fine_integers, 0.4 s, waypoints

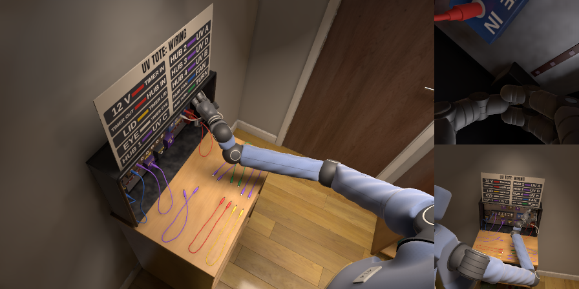R 1040 -275 279, 96 -26 5, 13 63 76, 0, tips 0 -9 159, 15 2 159, -15 4 160. Base. Camera 311 341 1132, 41 -45 -79, -68 -73 7
103993,-27527,27916,8254,12966,4874,0,0,-929,15949,1517,175,15893,-1517,400,15958,0,0,0

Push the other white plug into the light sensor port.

103421,-27620,27897,8252,12968,4870,36,0,-175,15455,1517,-173,15705,-1517,-152,15664,1,1,0
